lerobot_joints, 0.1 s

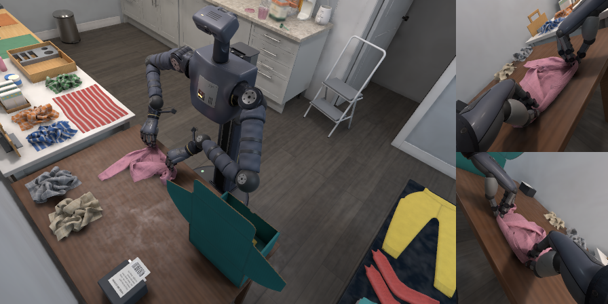R joints -12 64 -36 139 7 -36 45, 333 -159 29, 16 20 -97, 83 50 25, 0, tips 15 39 124, 22 51 126, 8 52 127, -13 47 121, -28 49 109. L joints 51 38 -104 133 -8 -69 85, 347 10 28, 16 -20 -97, -85 46 -24, 0, tips 15 -36 125, 22 -50 126, 3 -48 126, -13 -47 121, -28 -49 109. Torso joints 702. Base. Camera 877 757 1057, -56 -43 -71, -69 72 11
{"right_j1.pos": -12.1, "right_j2.pos": 64.5, "right_j3.pos": -36.2, "right_j4.pos": 138.6, "right_j5.pos": 6.6, "right_j6.pos": -36.4, "right_j7.pos": 45.4, "right_grip.pos": 0, "right_thumb_x.pos": 14.9, "right_thumb_y.pos": 39.2, "right_thumb_z.pos": 124.1, "right_index_x.pos": 22.4, "right_index_y.pos": 50.8, "right_index_z.pos": 125.9, "right_middle_x.pos": 8.5, "right_middle_y.pos": 52.0, "right_middle_z.pos": 126.6, "right_ring_x.pos": -12.6, "right_ring_y.pos": 47.2, "right_ring_z.pos": 121.4, "right_little_x.pos": -28.0, "right_little_y.pos": 49.2, "right_little_z.pos": 109.5, "left_j1.pos": 51.3, "left_j2.pos": 38.4, "left_j3.pos": -104.1, "left_j4.pos": 133.2, "left_j5.pos": -8.4, "left_j6.pos": -69.3, "left_j7.pos": 85.3, "left_grip.pos": 0, "left_thumb_x.pos": 15.3, "left_thumb_y.pos": -36.1, "left_thumb_z.pos": 124.7, "left_index_x.pos": 21.9, "left_index_y.pos": -50.0, "left_index_z.pos": 125.6, "left_middle_x.pos": 3.4, "left_middle_y.pos": -47.6, "left_middle_z.pos": 125.5, "left_ring_x.pos": -12.7, "left_ring_y.pos": -46.8, "left_ring_z.pos": 121.2, "left_little_x.pos": -27.8, "left_little_y.pos": -48.7, "left_little_z.pos": 109.1, "t1.pos": 702.3, "forward.pos": 0.0, "left.pos": 0.0, "turn_left.pos": 0.0}

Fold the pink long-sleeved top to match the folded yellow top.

{"right_j1.pos": -13.4, "right_j2.pos": 64.5, "right_j3.pos": -35.9, "right_j4.pos": 138.7, "right_j5.pos": 5.5, "right_j6.pos": -36.0, "right_j7.pos": 45.8, "right_grip.pos": 0, "right_thumb_x.pos": 21.1, "right_thumb_y.pos": 80.1, "right_thumb_z.pos": 100.0, "right_index_x.pos": 18.3, "right_index_y.pos": 24.7, "right_index_z.pos": 112.5, "right_middle_x.pos": 4.6, "right_middle_y.pos": 37.8, "right_middle_z.pos": 118.8, "right_ring_x.pos": -12.5, "right_ring_y.pos": 47.3, "right_ring_z.pos": 121.1, "right_little_x.pos": -28.0, "right_little_y.pos": 49.1, "right_little_z.pos": 109.5, "left_j1.pos": 51.0, "left_j2.pos": 38.3, "left_j3.pos": -104.5, "left_j4.pos": 133.2, "left_j5.pos": -8.7, "left_j6.pos": -69.5, "left_j7.pos": 85.3, "left_grip.pos": 0, "left_thumb_x.pos": 21.6, "left_thumb_y.pos": -78.9, "left_thumb_z.pos": 100.1, "left_index_x.pos": 17.6, "left_index_y.pos": -24.0, "left_index_z.pos": 112.3, "left_middle_x.pos": 5.4, "left_middle_y.pos": -35.8, "left_middle_z.pos": 118.7, "left_ring_x.pos": -12.7, "left_ring_y.pos": -46.7, "left_ring_z.pos": 121.2, "left_little_x.pos": -27.9, "left_little_y.pos": -48.7, "left_little_z.pos": 109.1, "t1.pos": 702.3, "forward.pos": 0.0, "left.pos": 0.0, "turn_left.pos": 0.0}
